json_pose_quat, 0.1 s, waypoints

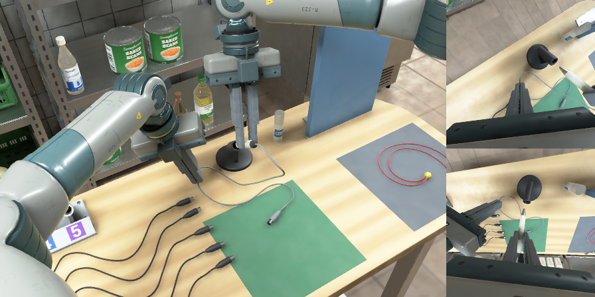R 650 -91 142, -36 14 -92, -25 -97 -5, 13. L 707 -3 37, 0 -33 -95, -44 -85 29, 1. Camera 134 241 718, 63 -34 -70, -50 -87 -3
{"right": {"position": [0.650, -0.091, 0.142], "rotation": [0.049, -0.974, 0.118, 0.189], "gripper": 0.013}, "left": {"position": [0.707, -0.003, 0.037], "rotation": [0.160, 0.961, -0.223, 0.038], "gripper": 0.001}}

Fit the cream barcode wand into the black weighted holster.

{"right": {"position": [0.657, -0.089, 0.140], "rotation": [0.062, -0.962, 0.169, 0.204], "gripper": 0.000}, "left": {"position": [0.708, -0.003, 0.038], "rotation": [0.155, 0.962, -0.223, 0.038], "gripper": 0.000}}
